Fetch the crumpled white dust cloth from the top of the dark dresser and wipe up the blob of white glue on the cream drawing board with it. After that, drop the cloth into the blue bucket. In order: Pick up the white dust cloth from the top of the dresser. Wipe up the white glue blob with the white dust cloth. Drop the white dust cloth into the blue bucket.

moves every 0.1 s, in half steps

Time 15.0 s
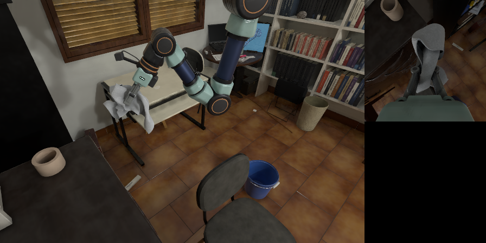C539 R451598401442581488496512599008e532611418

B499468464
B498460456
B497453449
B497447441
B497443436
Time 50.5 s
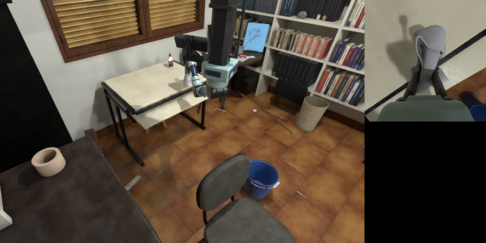C539 R512718697487587547599510507007e533712610

R633500489497524499500
R628504480500524500500
R629508473500524500500
R629512466502524499500
R627514462506524499500
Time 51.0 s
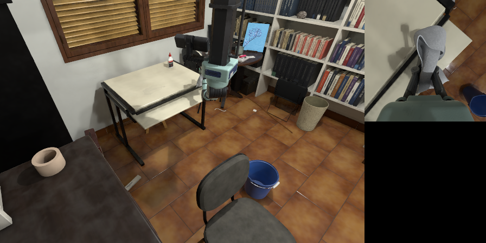C539 R547719690497587550598511486007e549721607

R621516454506524499500
R617520447506524499500
R614524442505524497500
R611528437504526498500
R608532431500526500500
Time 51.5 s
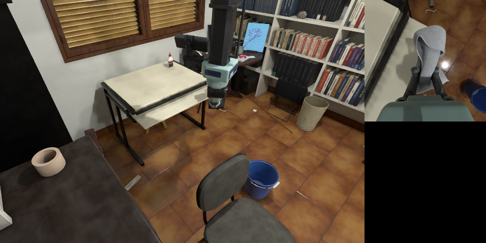C539 R579725675509584554593512466007e563733595

R605536429499526498500
R600538425499526498500
R594542419497526499500
R591546416496526500500
R587552413494528501500
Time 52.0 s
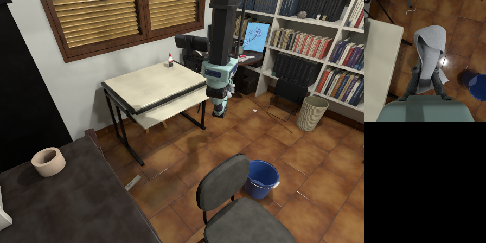C539 R605736654521584550583512445007e571743580

R582556409490528503500
R575556409489526504500
R572560410490528503500
R570564407491528505500
R564568405491528505500
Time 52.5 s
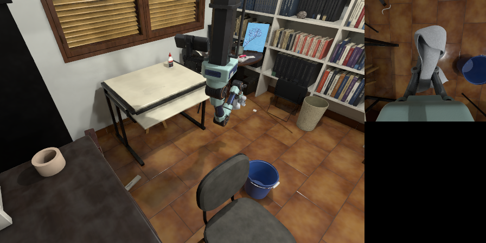C539 R625753629527589537567510426007e573749563

R561570407493528504500
R556572407495528503500
R555576404496528502500
R553578405496528500500
R550580409497528499500
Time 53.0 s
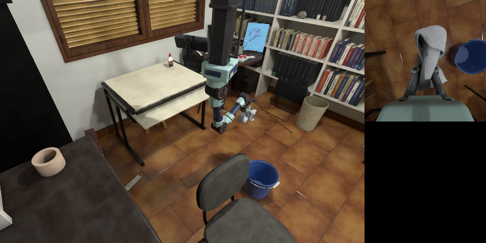C539 R640773604532591526546509412007e568754548

R548582410499530498500
R545582407499530498500
R543582408497528499500
R544584410497528499500
R542586411499528498500
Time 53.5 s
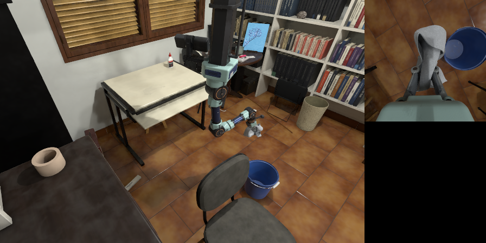C539 R652793582537591518524509403007e562755540

R540584410499526498500
R536586407499526498500
R538586406498528496500
R538586406498528496500
R536584407499526498500
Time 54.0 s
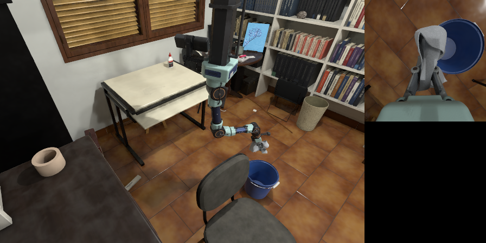C539 R664819555541591508498509400007e564755538

R533582407499526498500
R530582406498526496500
R528582405498526496500
R526574410499522498500
R521558429497518499500
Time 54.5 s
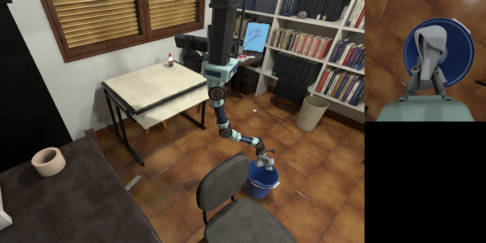C539 R672840531542591499477510403007e578753535

R514538451497514499500
R505520477
hold
hold
R500500500
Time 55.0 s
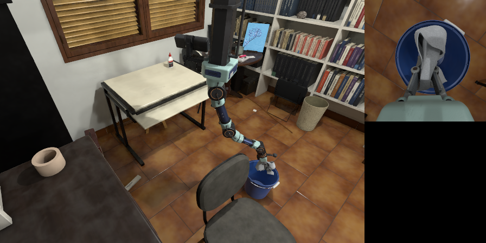C539 R673844526543590497473509404007e584751534

hold
hold
hold
hold
hold
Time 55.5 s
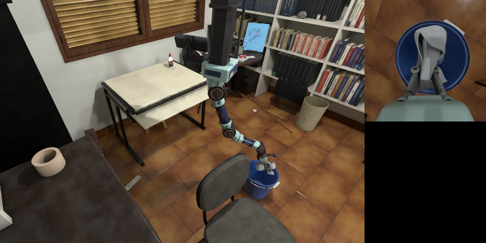C539 R673844526543590496473509404007e584751534

hold
R500500500500500500540
R500500500500500500540
R500500500500500500540
R500500500500500500540
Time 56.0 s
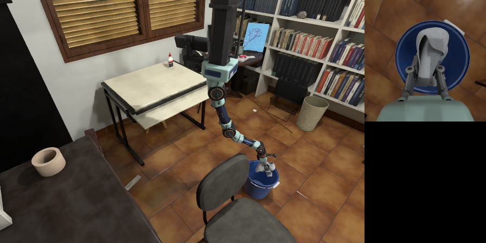C539 R673844526543590496473509404025e584751534

R500500500500500500540
R500500500500502500540
R500500500500500500540
R500500500500500500530
hold
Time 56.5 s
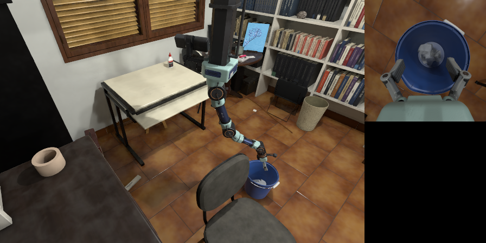C539 R673844526543590496473509404096e584751534

hold
R498496501
R494474501
R487450501
R479428503
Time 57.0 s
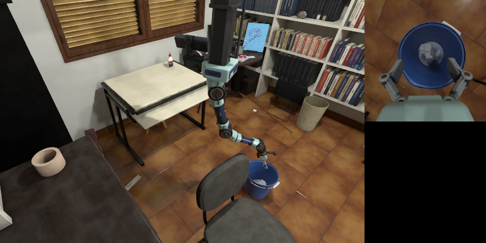C539 R671836526543590496473509404096e578752534

R476416502
R477410504501500502500
R477410504
R480424502
R485446501
